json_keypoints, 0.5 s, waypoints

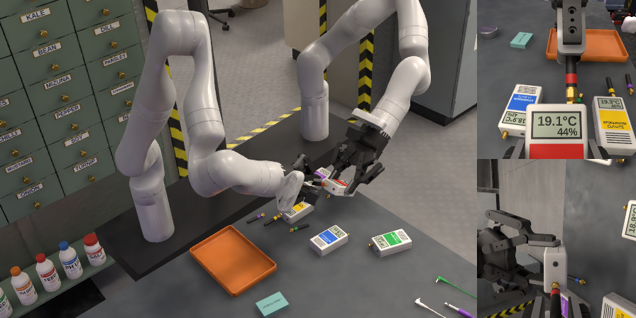R 486 -131 144, 0 81 -58, 0 -58 -81, 19. L 498 -32 97, 0 -82 -57, -100 0 0, 44. Camera 1182 -837 971, -65 47 -60, 65 76 -10
{"right": {"points": [486.4, -228.1, 213.6, 485.9, -119.2, 159.6, 486.1, -141.8, 128.0]}, "left": {"points": [497.5, 66.0, 165.6, 465.4, -32.5, 96.9, 529.6, -32.4, 96.9]}}

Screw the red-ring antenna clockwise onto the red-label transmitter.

{"right": {"points": [487.1, -227.5, 213.6, 475.2, -120.7, 156.8, 496.6, -139.4, 130.4]}, "left": {"points": [497.4, 65.9, 165.9, 470.4, -32.5, 97.3, 524.3, -32.5, 97.2]}}
